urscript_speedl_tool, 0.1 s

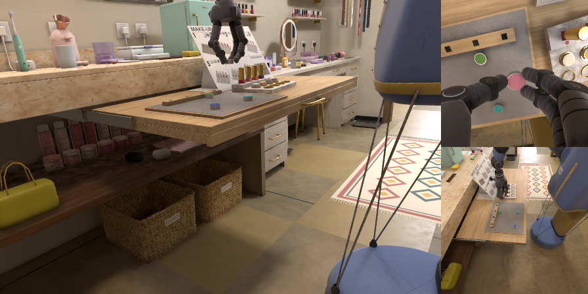R 26 32 1095, 1 100 2, 82 -2 57, 19, tips 0 -22 176, 15 20 178, -15 20 178. Base. Camera 987, -2 31 95, 100 7 0

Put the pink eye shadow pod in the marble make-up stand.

speedl(in_tool([0.020, 0.227, 0.004, 0.00, 0.00, 0.00]), a=5)
rq_move(248)
set_thumb([0.000, 0.000, 0.000])
set_index([0.000, 0.000, 0.000])
set_middle([0.000, 0.000, 0.000])
set_base([0.000, 0.000, 0.00])
